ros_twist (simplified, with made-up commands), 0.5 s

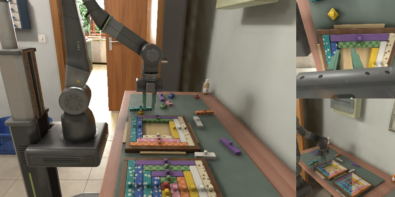R 372 -25 100, 0 0 -100, 100 6 0, 26. Base. Camera 326 -776 427, 5 93 -36, 100 -4 4

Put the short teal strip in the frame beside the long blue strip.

twist: {linear: {x: -0.050, y: 0.213, z: -0.010}, angular: {x: 0.00, y: -0.01, z: 0.10}}
gripper: {position: 0.026}
cmd_vel: {linear: {x: 0.000, y: 0.000}, angular: {z: 0.000}}
